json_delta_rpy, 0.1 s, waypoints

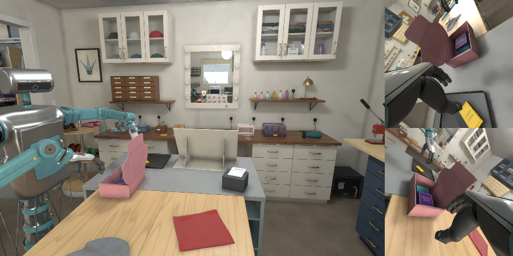R 453 -145 168, 16 18 -97, 63 74 24, 60, tips 15 9 124, 21 84 125, 4 85 126. L 470 349 132, 14 9 -99, -55 83 0, 56, tips 15 -12 124, 21 -82 125, 4 -83 126. Base. Camera 1005 -979 585, -12 97 -22, 99 12 -1

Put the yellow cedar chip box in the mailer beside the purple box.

{"right": {"position": {"x": 0.1, "y": -0.2, "z": -0.2}, "thumb": {"thumb_x": 0.4, "thumb_y": 0.1, "thumb_z": 0.0}, "index": {"index_x": 0.7, "index_y": 1.5, "index_z": -0.1}, "middle": {"middle_x": 0.0, "middle_y": -0.1, "middle_z": 0.0}}, "left": {"position": {"x": 11.6, "y": 27.0, "z": -27.0}, "rotation": {"roll": -2.9, "pitch": 3.7, "yaw": 5.6}, "grip": 0.83, "thumb": {"thumb_x": 0.0, "thumb_y": 12.9, "thumb_z": 0.0}, "index": {"index_x": 0.0, "index_y": -12.9, "index_z": 0.0}, "middle": {"middle_x": 0.0, "middle_y": -12.8, "middle_z": 0.0}}, "base": {"forward": 0.4, "left": -0.5, "turn_left": 0.0}}
